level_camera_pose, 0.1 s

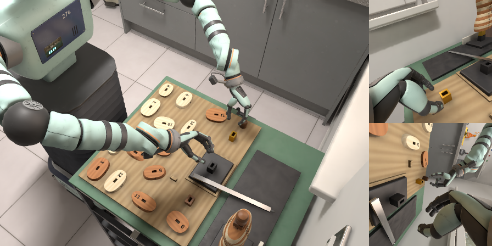R 57 838 473, 68 61 -40, 48 3 87, 28, tips 13 19 104, 18 59 105, 4 59 106. L 165 901 645, -25 89 -38, -83 0 55, 17, tips 13 -19 104, 13 -60 105, 5 -36 62. Base. Camera 983, 0 82 57, 100 1 0
R514709368568561460548503587028t500500500i500500500m500500500 L541725411475589462417500555017t500500500i500500500m500500500 B500500500

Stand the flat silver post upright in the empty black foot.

R513713367559574467547503588027m500500499
